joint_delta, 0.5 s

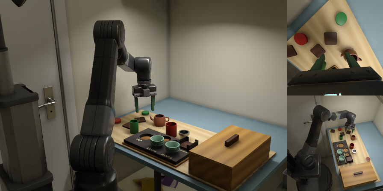R joints -42 45 68 0 68 -24, 533 344 89, 0 0 -100, 92 -39 0, 68. Torso joints 397. Base. Camera -339 -805 641, 57 76 -32, 79 -61 -3

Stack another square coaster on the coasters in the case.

R472573443505481574500 B500500500
